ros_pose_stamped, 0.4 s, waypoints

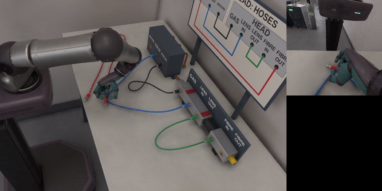R 368 -32 26, -16 -45 -88, -93 36 -2, 14, tips 18 26 106, 17 68 108, 6 44 75, -10 40 67, -21 39 60. Base. Camera 190 -749 874, 31 60 -74, 93 -36 9
pose: {position: {x: 0.3678, y: -0.0316, z: 0.0262}, orientation: {x: 0.545, y: -0.801, z: 0.147, w: 0.200}}
gripper: {position: 0.0144}
thumb: {thumb_x: 0.0176, thumb_y: 0.0263, thumb_z: 0.1060}
index: {index_x: 0.0171, index_y: 0.0676, index_z: 0.1079}
middle: {middle_x: 0.0062, middle_y: 0.0438, middle_z: 0.0745}
ring: {ring_x: -0.0097, ring_y: 0.0402, ring_z: 0.0666}
little: {little_x: -0.0214, little_y: 0.0390, little_z: 0.0599}
base: {forward: 0.0000, left: 0.0000, turn_left: 0.000}

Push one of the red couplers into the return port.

pose: {position: {x: 0.3667, y: -0.0290, z: -0.0014}, orientation: {x: 0.544, y: -0.801, z: 0.142, w: 0.204}}
gripper: {position: 0.0142}
thumb: {thumb_x: 0.0171, thumb_y: 0.0265, thumb_z: 0.1056}
index: {index_x: 0.0174, index_y: 0.0675, index_z: 0.1071}
middle: {middle_x: 0.0061, middle_y: 0.0438, middle_z: 0.0748}
ring: {ring_x: -0.0100, ring_y: 0.0402, ring_z: 0.0662}
little: {little_x: -0.0208, little_y: 0.0388, little_z: 0.0594}
base: {forward: 0.0000, left: -0.0001, turn_left: -0.001}
